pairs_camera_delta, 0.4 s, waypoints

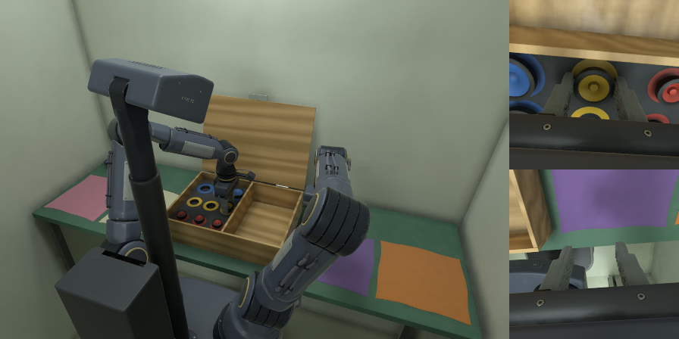R 191 163 958, 0 84 54, 94 18 -28, 48. L -96 132 1210, 0 84 54, -33 51 -79, 45. Base. Camera 846, 0 -84 -54

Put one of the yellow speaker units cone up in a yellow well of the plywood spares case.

L: position x=+0 y=+2 z=+2 grip=-6 | base forward=+0 left=+0 turn_left=+0.0
